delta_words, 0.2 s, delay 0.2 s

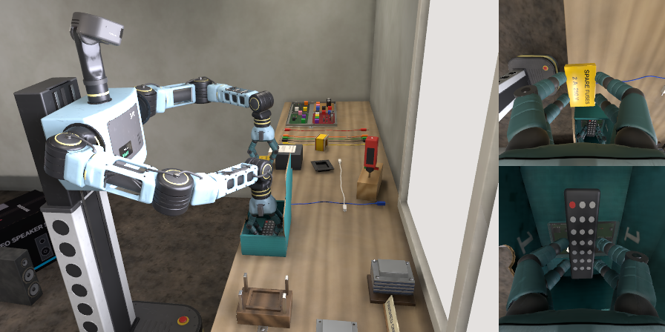R 10 743 1100, 7 100 -1, 98 -8 -17, 35, tips 19 -25 131, 19 26 131, -19 26 131, -19 -26 131. L 16 624 1406, 0 100 0, 99 0 -17, 36, tips 19 24 131, 19 -28 131, -19 -26 131, -19 27 131. Base. Camera 776, -3 42 91, 100 6 0

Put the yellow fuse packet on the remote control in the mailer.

R right 0 open 8t500495500i500503500m500505500r500495500 L right 0 tipaway 0 close 15t500489497i500517495m500517495r500484496 B500500500
